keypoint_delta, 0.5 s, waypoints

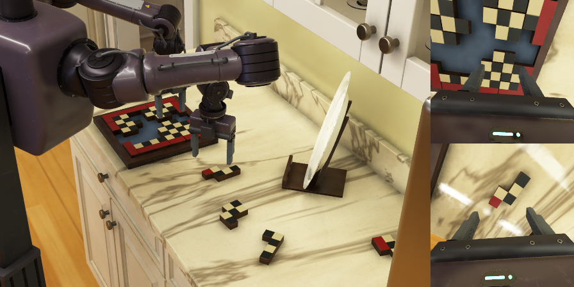R -5 1017 1471, 0 100 0, 93 0 -36, 85. L -126 1019 1703, 0 100 0, 85 0 53, 62. Base. Camera 1096, 0 55 83, 100 0 0

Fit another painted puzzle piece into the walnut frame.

R501500496500500501500500501 L501499497500499500500499500 B456413499
